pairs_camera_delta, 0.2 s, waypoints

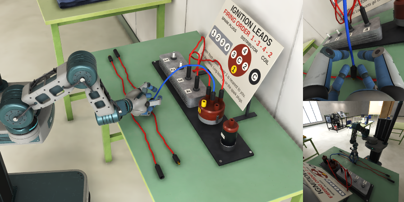R 9 -17 1759, 64 -21 73, -1 96 28, 36, tips 0 -28 157, 27 0 157, 0 28 158, -28 0 157. Base. Camera 1204, 0 -76 -65

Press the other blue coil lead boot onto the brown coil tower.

position x=+6 y=-3 z=+7 grip=-1 thumb thumb_x=+0 thumb_y=+1 thumb_z=+0 index index_x=+0 index_y=+0 index_z=+0 ring ring_x=+0 ring_y=+0 ring_z=+0 | base forward=+0 left=+0 turn_left=+0.0
